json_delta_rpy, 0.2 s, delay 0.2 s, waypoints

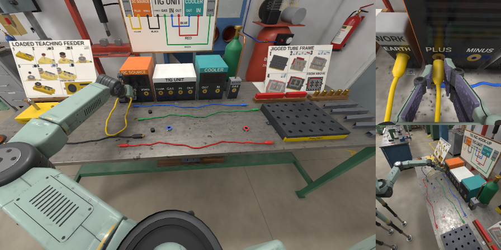R 974 84 80, 73 -16 -66, -22 -98 0, 21. Base. Camera 234 -24 502, 68 -21 -70, -30 -95 0

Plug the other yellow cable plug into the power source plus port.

{"arm": {"position": {"x": 5.7, "y": -1.8, "z": 0.0}, "rotation": {"roll": 0.1, "pitch": 0.0, "yaw": -0.6}, "grip": 0.00}, "base": {"forward": -0.2, "left": -0.4, "turn_left": 0.0}}
